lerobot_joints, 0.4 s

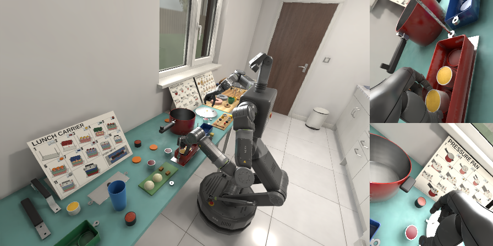R joints 102 44 -91 139 -120 91 -86, 379 -117 193, 1 1 -100, 100 0 1, 32, tips 15 14 125, 15 79 125, 6 44 74, -10 40 66, -21 40 59. L joints -27 40 39 134 67 -78 -37, 292 382 61, 14 16 -98, -77 64 0, 26, tips 15 -18 124, 15 -74 125, 7 -45 63, -10 -43 56, -22 -42 51. Torso joints 259. Base. Camera -116 1100 764, 43 -74 -51, -83 -55 9
{"right_j1.pos": 102.4, "right_j2.pos": 44.2, "right_j3.pos": -91.2, "right_j4.pos": 138.7, "right_j5.pos": -119.9, "right_j6.pos": 91.0, "right_j7.pos": -85.6, "right_grip.pos": 33, "right_thumb_x.pos": 14.9, "right_thumb_y.pos": 14.4, "right_thumb_z.pos": 124.6, "right_index_x.pos": 15.1, "right_index_y.pos": 78.6, "right_index_z.pos": 125.5, "right_middle_x.pos": 6.4, "right_middle_y.pos": 43.8, "right_middle_z.pos": 74.0, "right_ring_x.pos": -10.1, "right_ring_y.pos": 40.1, "right_ring_z.pos": 65.9, "right_little_x.pos": -21.2, "right_little_y.pos": 39.6, "right_little_z.pos": 59.1, "left_j1.pos": -27.3, "left_j2.pos": 39.6, "left_j3.pos": 39.3, "left_j4.pos": 134.3, "left_j5.pos": 67.3, "left_j6.pos": -77.8, "left_j7.pos": -36.8, "left_grip.pos": 27, "left_thumb_x.pos": 15.5, "left_thumb_y.pos": -18.5, "left_thumb_z.pos": 124.2, "left_index_x.pos": 15.2, "left_index_y.pos": -74.0, "left_index_z.pos": 125.2, "left_middle_x.pos": 6.6, "left_middle_y.pos": -44.9, "left_middle_z.pos": 62.8, "left_ring_x.pos": -10.4, "left_ring_y.pos": -42.8, "left_ring_z.pos": 56.1, "left_little_x.pos": -21.9, "left_little_y.pos": -41.5, "left_little_z.pos": 51.2, "t1.pos": 258.5, "forward.pos": 0.0, "left.pos": 0.0, "turn_left.pos": 0.0}

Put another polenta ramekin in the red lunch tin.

{"right_j1.pos": 102.4, "right_j2.pos": 44.2, "right_j3.pos": -91.2, "right_j4.pos": 138.7, "right_j5.pos": -119.9, "right_j6.pos": 91.0, "right_j7.pos": -85.6, "right_grip.pos": 33, "right_thumb_x.pos": 14.8, "right_thumb_y.pos": 14.5, "right_thumb_z.pos": 124.6, "right_index_x.pos": 15.1, "right_index_y.pos": 78.0, "right_index_z.pos": 125.5, "right_middle_x.pos": 6.4, "right_middle_y.pos": 43.3, "right_middle_z.pos": 73.5, "right_ring_x.pos": -10.2, "right_ring_y.pos": 40.3, "right_ring_z.pos": 65.6, "right_little_x.pos": -20.9, "right_little_y.pos": 39.6, "right_little_z.pos": 59.1, "left_j1.pos": -28.0, "left_j2.pos": 38.2, "left_j3.pos": 37.8, "left_j4.pos": 133.2, "left_j5.pos": 65.9, "left_j6.pos": -76.0, "left_j7.pos": -38.6, "left_grip.pos": 11, "left_thumb_x.pos": 16.4, "left_thumb_y.pos": -33.0, "left_thumb_z.pos": 121.6, "left_index_x.pos": 16.6, "left_index_y.pos": -58.7, "left_index_z.pos": 122.2, "left_middle_x.pos": 6.6, "left_middle_y.pos": -44.4, "left_middle_z.pos": 63.1, "left_ring_x.pos": -10.7, "left_ring_y.pos": -43.1, "left_ring_z.pos": 56.0, "left_little_x.pos": -21.3, "left_little_y.pos": -41.1, "left_little_z.pos": 51.6, "t1.pos": 258.6, "forward.pos": 0.0, "left.pos": 0.1, "turn_left.pos": 0.0}
